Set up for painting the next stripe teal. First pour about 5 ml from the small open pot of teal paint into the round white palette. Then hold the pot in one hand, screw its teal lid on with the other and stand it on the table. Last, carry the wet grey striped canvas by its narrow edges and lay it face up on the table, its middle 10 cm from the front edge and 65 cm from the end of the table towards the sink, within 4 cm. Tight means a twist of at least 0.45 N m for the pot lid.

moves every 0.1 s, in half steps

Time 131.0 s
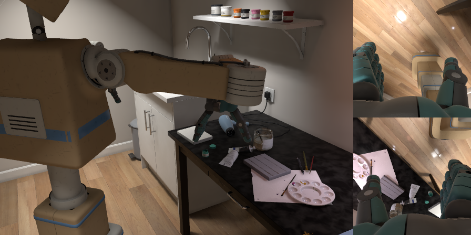C522 R537633527500600500405500533157t500404681i543593684m514593684r486593684l457593684e538561444 L392632659500600500594500466157t500597680i543407683m514407683r486407683l457407683e356595589

R498496495 L497496497
R498494495t500506500i500494500m500494500r500494500l500494500
R497490497t500511500i500489500m500489500r500489500l500489500
R497490497t500511500i500489500m500489500r500489500l500489500
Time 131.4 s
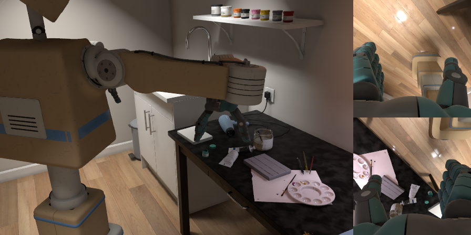C522 R537632527500600500405500533148t500411682i543585684m514585684r486585684l457585684e538560444 L392632659500600500594500466157t500597680i543407683m514407683r486407683l457407683e356595589

Rt500510499i500489500m500489500r500489500l500489500 L496498499
R498494495t500509499i500489500m500489500r500489500l500489500
Rt500510499i500489499m500489499r500489499l500489499
Rt500510499i500490499m500490499r500490499l500490499
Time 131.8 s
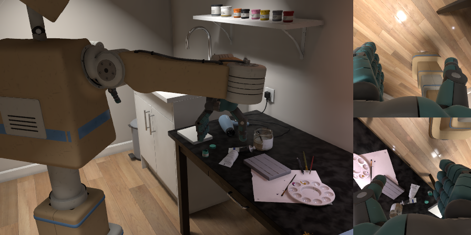C522 R537632527500600500405500533123t500422681i543571684m514571684r486571684l457571684e538560444 L392633659500600500594500466157t500597680i543407683m514407683r486407683l457407683e356595589

Rt500510500i500489500m500489500r500489500l500489500
Rt500511500i500488500m500488500r500488500l500488500
R499492493t500511500i500488500m500488500r500488500l500488500
R497490492t500511500i500488500m500488500r500488500l500488500
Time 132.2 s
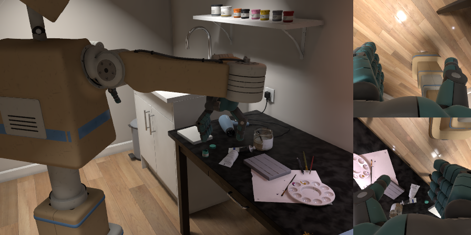C522 R537631527500600500405500533099t500433681i543558684m514558684r486558684l457558684e538559444 L392633659500600500594500466157t500597680i543407683m514407683r486407683l457407683e356595589

Rt500511500i500488500m500488500r500488500l500488500
Rt500511500i500488500m500488500r500488500l500488500
Rt500511500i500488500m500488500r500488500l500488500
Rt500511500i500495500m500495500r500495500l500495500
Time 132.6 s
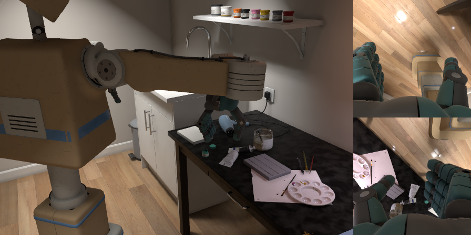C522 R536631527500600500405500533074t500445681i543544684m514544684r486544684l457544684e538557443 L392633659500600500594500466157t500597680i543407683m514407683r486407683l457407683e356595589

Rt500511500i500495500m500495500r500495500l500495500
Rt500512500i500496500m500496500r500496500l500496500
Rt500505499
R493496497501500503500t500501500i500498500m500498500r500498500l500498500
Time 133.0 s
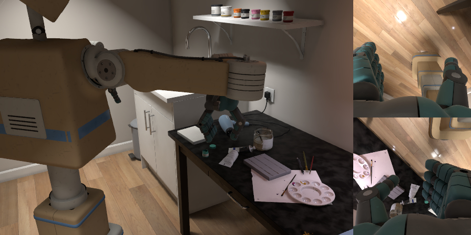C522 R536631527500600500405500533060t500454680i543540684m514540684r486540684l457540684e538558443 L392632659500600500594500466157t500597680i543407683m514407683r486407683l457407683e356595589

R487500501504498506500t500504500
R478502506507496509500t500510498i500496499m500496499r500496499l500496499
R469506513509494514500t500502500i500499500m500499500r500499500l500499500
R460508520513492520500t500501500
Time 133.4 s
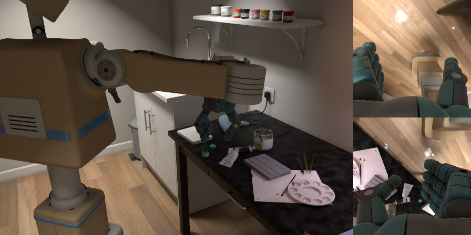C522 R531633530490599506405489529054t500459680i543538683m514538683r486538683l457538683e538560443 L392632659500600500594500466157t500597680i543407683m514407683r486407683l457407683e356595589

R450508528516492526500
R444506533520490530500i500501500m500501500r500501500l500501500
R439502540526490532500
R434496547530492533500
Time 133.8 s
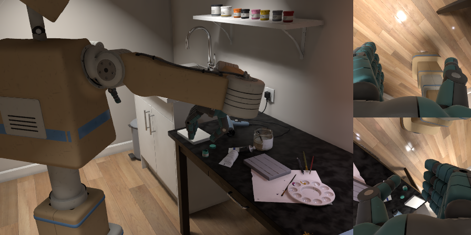C522 R518635539467592520408464518056t500458680i543539684m514539684r486539684l457539684e537568443 L392633659500600500594500466157t500597680i543407683m514407683r486407683l457407683e356595589

R431488554533492537500
R432480561540494540500
R437472567545498539500
R443460572548502541500
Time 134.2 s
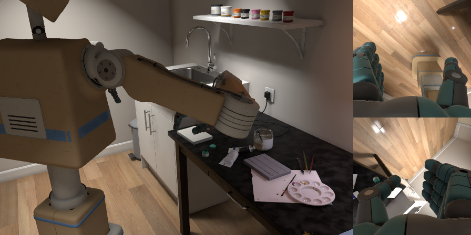C522 R503630554442569543423436499056t500458680i543539684m514539684r486539684l457539684e533581442 L392633659500600500594500466157t500597680i543407683m514407683r486407683l457407683e356595589

R454450577553508540500
R471442579555516539500
R490440580555524539500
R512440578555532539500
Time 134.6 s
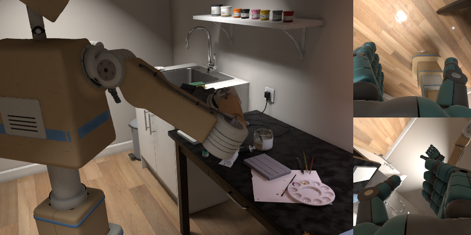C522 R499618573434527571443421478056t500458680i543539684m514539684r486539684l457539684e526596443 L392632659500600500594500466157t500597680i543407683m514407683r486407683l457407683e356595589

R534446572552540538500
R556458565546548536500
R577478556540556535500
R591506547529562535500
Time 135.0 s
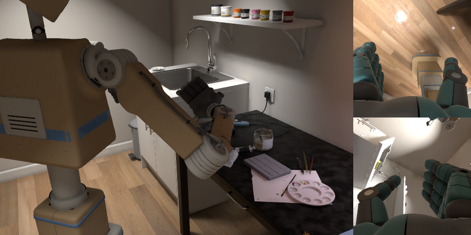C522 R514610587463486592456416470056t500458680i543539684m514539684r486539684l457539684e514613446 L392632659500600500594500466157t500597680i543407683m514407683r486407683l457407683e356595589

R598540535518564535500
R597568526507564537500
R584574523497558546500
R565548526494542558500
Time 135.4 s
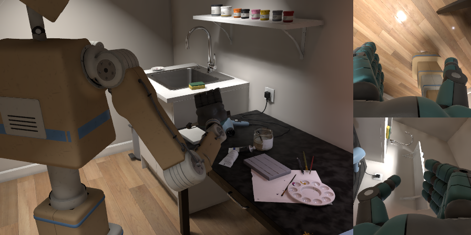C522 R535624594510479597475405482056t500458680i543539684m514539684r486539684l457539684e498627451 L392633659500600500594500466157t500597680i543407683m514407683r486407683l457407683e356595589

R548512532498524570500
R535496537501514578500
R516496541502508581500
R495500545502502581500
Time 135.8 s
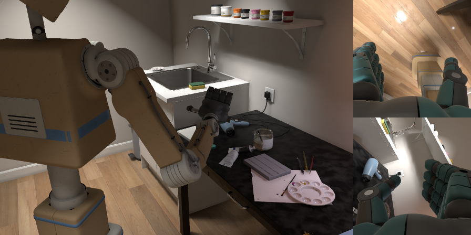C522 R541625603527491596531407482056t500458680i543539684m514539684r486539684l457539684e496630459 L392632659500600500594500466157t500597680i543407683m514407683r486407683l457407683e356595588

R476504549500496582500
R455504549497488578500
R434500547496482576500
R418502549490478574500
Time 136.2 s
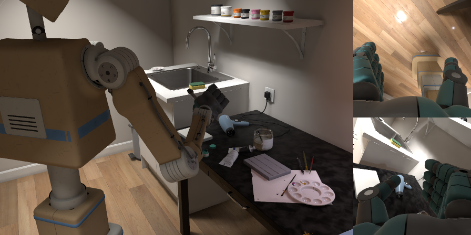C522 R530628614518508598580441490056t500458680i543539684m514539684r486539684l457539684e494631468 L392633659500600500594500466157t500597680i543407683m514407683r486407683l457407683e356595588

R422518551476476555500
R449542546462480526500
R478560534455484506500
R494564521452488496500
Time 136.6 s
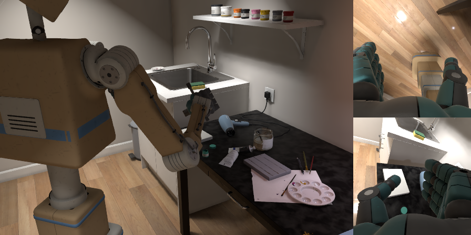C522 R521639623502538593590458515056t500458680i543539684m514539684r486539684l457539684e496630481 L392633659500600500594500466157t500597680i543407683m514407683r486407683l457407683e356595588

R501560509450490495500
R504550500452494496500
R506542491452496496500
R506534485454496497500
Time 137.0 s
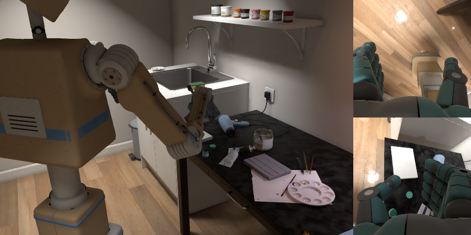C522 R522651623500568573587464533056t500458680i543539684m514539684r486539684l457539684e499625494 L392633659500600500594500466157t500597680i543407683m514407683r486407683l457407683e356595588

R506526481456498497500
R508518475458500498500
R507510471460502499500
R506502468462502498500
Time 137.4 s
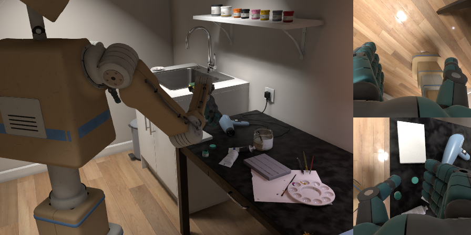C522 R524656617501587549587475542056t500458680i543539684m514539684r486539684l457539684e500620505 L392633659500600500594500466157t500597680i543407683m514407683r486407683l457407683e356595588

R504496467464502499500
R504492467467504497500
R504488467468504498500
R502486468470504499500
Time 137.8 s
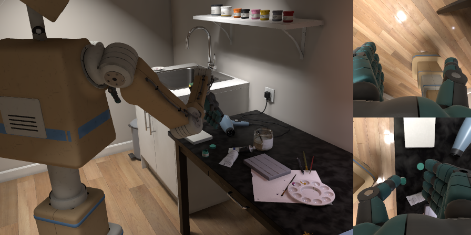C522 R526655610503596527588485545056t500458680i543539684m514539684r486539684l457539684e501615513 L392633659500600500594500466157t500597680i543407683m514407683r486407683l457407683e356595588

R501482470475504499500
R500482472477504499500
R500482474480502501500
R498482478483502500500
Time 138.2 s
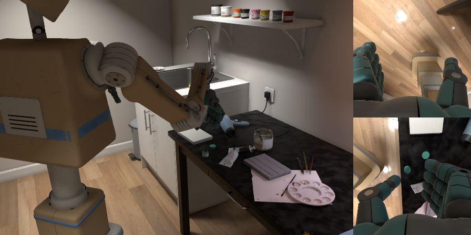C522 R526652604503599511589493544056t500458680i543539684m514539684r486539684l457539684e501611519 L392633659500600500594500466157t500597680i543407683m514407683r486407683l457407683e356595588

R498484482486502499500
R497486486487502499500
R496488488491502501500
R497488490494502500500
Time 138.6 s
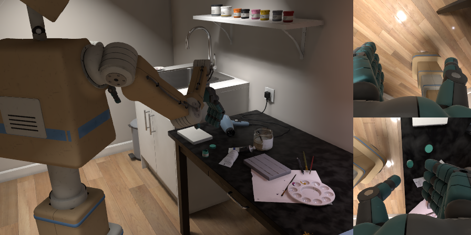C522 R526650601503600503590496543056t500458680i543539684m514539684r486539684l457539684e501608522 L392633659500600500594500466157t500597680i543407683m514407683r486407683l457407683e356595588

hold
hold
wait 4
R498498499
R497498501
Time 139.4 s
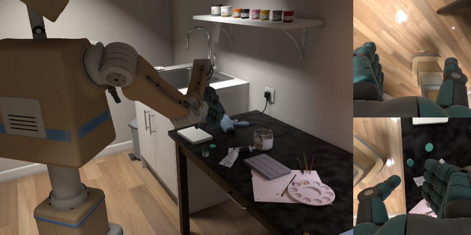C522 R526650601503600501590496543056t500458680i543539684m514539684r486539684l457539684e501608522 L392633659500600500594500466157t500597680i543407683m514407683r486407683l457407683e356595588

hold
hold
hold
R497498497 L499498497
R497508497e498506510 L499510497e507502505
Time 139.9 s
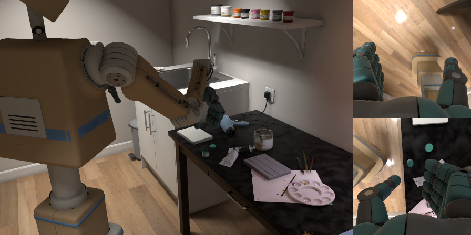C522 R526650601504600502590496543056t500458680i543539684m514539684r486539684l457539684e501608523 L392633659500600500594500466157t500597680i543407683m514407683r486407683l457407683e356595588

R499524497e498522510 L497526497e506518507
R499540497e498534510 L497540497e507532505
R499548497e496538509 L499548497e507536505
R497546497e496538509 L499546497e507536505
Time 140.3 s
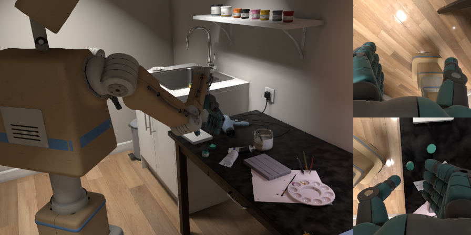C522 R526661601503600501590496543056t500458680i543539684m514539684r486539684l457539684e501616522 L392643659500600500594500466157t500597680i543407683m514407683r486407683l457407683e356604588

R497540497e498536510 L497540497e506534507
R496536499e497534512 L497536497e506532507
R499534497e499534513 L497536497e506530507
R498534499e499534513 L498536499e506530507
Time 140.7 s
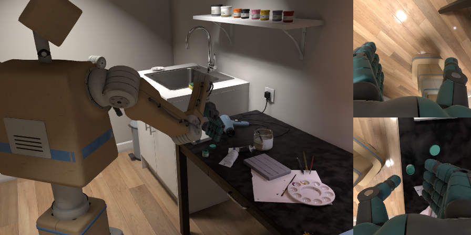C522 R526669601504600501590496543056t500458680i543539684m514539684r486539684l457539684e501626522 L392652659500600500594500466157t500597680i543407683m514407683r486407683l457407683e356613588

R499532497e500534511 L498534499e505530509
R498522499e502530512 L498522499e506526511
hold
hold
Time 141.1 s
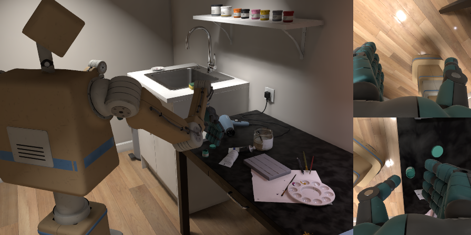C522 R526674601503600502590496543056t500458680i543539684m514539684r486539684l457539684e502633523 L392656659500600500594500466157t500597680i543407683m514407683r486407683l457407683e356620589

hold
L497502497
hold
R499498497
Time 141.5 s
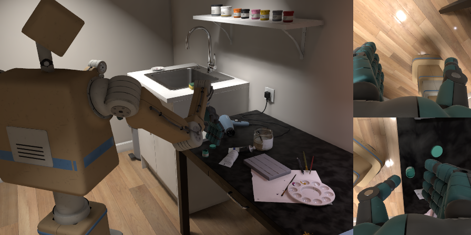C522 R526674601503600501590496543056t500458680i543539684m514539684r486539684l457539684e502632523 L392657659500600500594500466157t500597680i543407683m514407683r486407683l457407683e356620589

R498504495t500503500i500499500m500499500r500499500l500499500
R497514490t500502500i500498500m500498500r500498500l500498500
R496524488i500499500m500499500r500499500l500499500
R497532486t500506499i500497500m500497500r500497500l500497500
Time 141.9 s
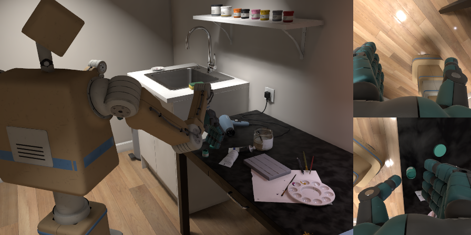C522 R526678599503600501590496543053t500459680i543538684m514538684r486538684l457538684e501634521 L392657659500600500594500466157t500597680i543407683m514407683r486407683l457407683e356620589

R497536490t500502500i500499500m500499500r500499500l500499500
R499534493t500505500i500498500m500498500r500498500l500498500
R498528495t500500501
R497520497t500504500i500498500m500498500r500498500l500498500
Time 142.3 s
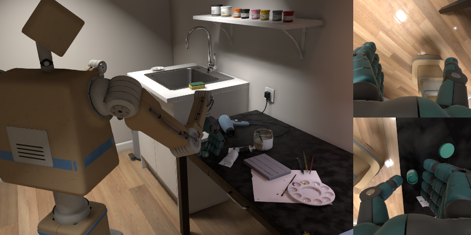C522 R526686598503600501590497543048t500462680i543536684m514536684r486536684l457536684e500637519 L392657659500600500594500466157t500597680i543407683m514407683r486407683l457407683e356620589

R498512499t500500501i500498500m500498500r500498500l500498500
R498504499t500499500
Rt500499500
hold
Rt500503500i500497500m500497500r500497500l500497500
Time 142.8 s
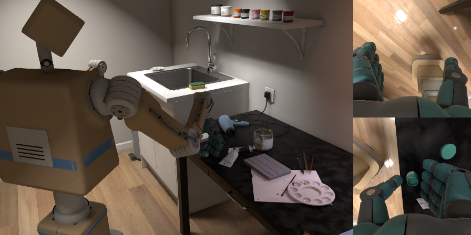C522 R526688599503600501590496543046t500463681i543534684m514534684r486534684l457534684e499638519 L392657659500600500594500466157t500597680i543407683m514407683r486407683l457407683e356620589

Rt500509500i500492500m500492500r500492500l500492500
Rt500512500i500488500m500488500r500488500l500488500
Rt500512500i500488500m500488500r500488500l500488500
Rt500503499i500499500m500499500r500499500l500499500
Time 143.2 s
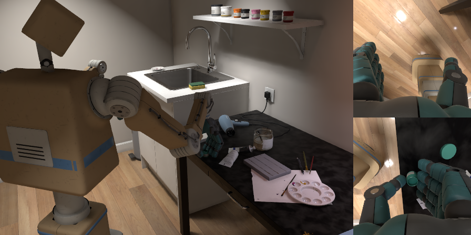C522 R526688599504600501590496543024t500473681i543522684m514522684r486522684l457522684e499638519 L392657659500600500594500466157t500597680i543407683m514407683r486407683l457407683e356620589

Rt500502500i500499500m500499500r500499500l500499500
Rt500501500i500499500m500499500r500499500l500499500
Rt500505498i500496499m500496499r500496499l500496499
Rt500502500i500498500m500498500r500498500l500498500
hold
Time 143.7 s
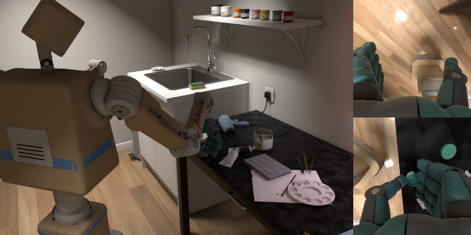C522 R526688599503600501590496543021t500475680i543522683m514522683r486522683l457522683e499638519 L392657659500600500594500466157t500597680i543407683m514407683r486407683l457407683e356620589

Rt500504499i500499500m500499500r500499500l500499500
Rt500508497i500497499m500497499r500497499l500497499
Rt500509497
Ri500496499m500496499r500496499l500496499
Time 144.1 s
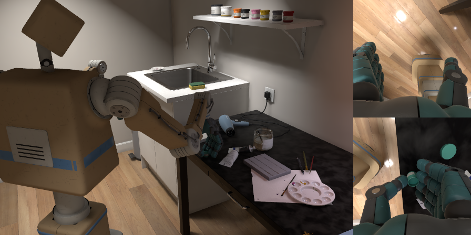C522 R526688599503600501590496543018t500477679i543521683m514521683r486521683l457521683e499638519 L392657659500600500594500466157t500597680i543407683m514407683r486407683l457407683e356620589

Rt500508498
hold
Ri500496499m500496499r500496499l500496499
hold
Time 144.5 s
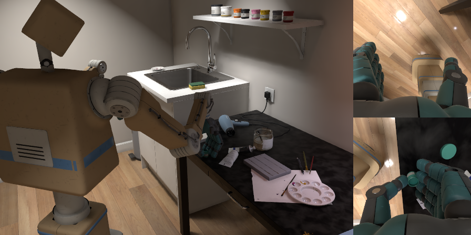C522 R526688599503600501590496543018t500477679i543521683m514521683r486521683l457521683e499638519 L392657659500600500594500466157t500597680i543407683m514407683r486407683l457407683e356620589

Rt500508498
Rt500509497
R499488497
R500478496
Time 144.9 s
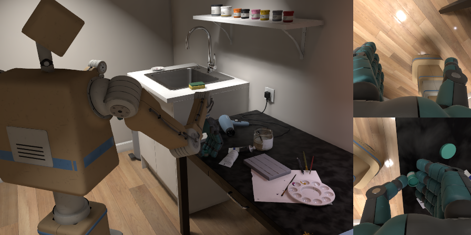C522 R526686598503600501590496543018t500477679i543521683m514521683r486521683l457521683e499638519 L392657659500600500594500466157t500597680i543407683m514407683r486407683l457407683e356620589

R505468493501502498500
R516466487
R531468476501504498500
R546472467501506498500
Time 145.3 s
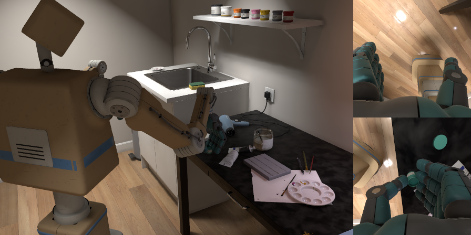C522 R531680595505600502591494541018t500477679i543521683m514521683r486521683l457521683e503636517 L392657659500600500594500466157t500597680i543407683m514407683r486407683l457407683e356620589

R559478455499508497500
R566482447499508497500
R567484445500508496500
R568484443498508495500
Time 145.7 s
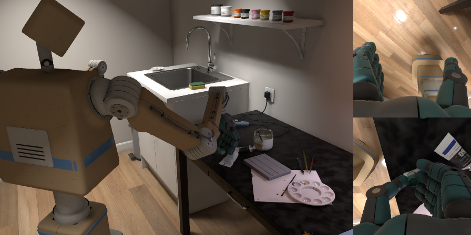C522 R546677584508600501593492535018t500477679i543521683m514521683r486521683l457521683e513633508 L392657659500600500594500466157t500597680i543407683m514407683r486407683l457407683e356620589

R566486442498508495500
R565488440496508494500
R563488439496508494500
R563490439496508494500
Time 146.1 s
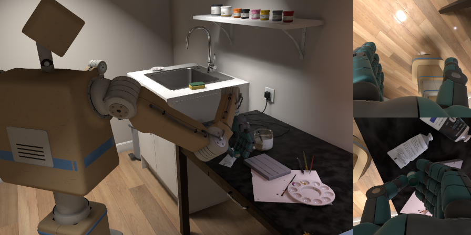C522 R561675571512599498595489530018t500478679i543521683m514521683r486521683l457521683e521629498 L392657659500600500594500466157t500597680i543407683m514407683r486407683l457407683e356620589

R563490439494508493500
R563490439495508491500
R564490437497510492500
R562492436497510492500
